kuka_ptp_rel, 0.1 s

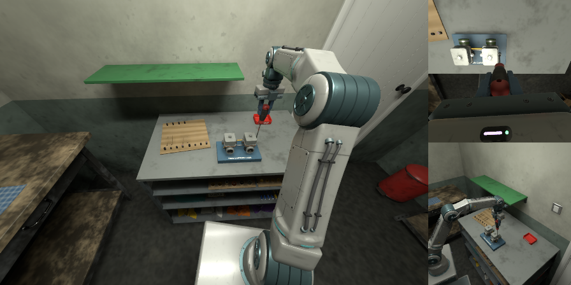R joints 7 26 11 74 -5 83 169, 599 5 290, -5 -1 -100, 27 -96 0, 31. Torso joints 509. Camera 3 161 672, 69 9 -72, 13 -99 0

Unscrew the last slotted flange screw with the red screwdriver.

PTP_REL {A1 0.10, A2 -0.22, A3 -0.01, A4 0.33, A5 0.05, A6 -0.12, A7 -0.09}
GRIP(22.6)
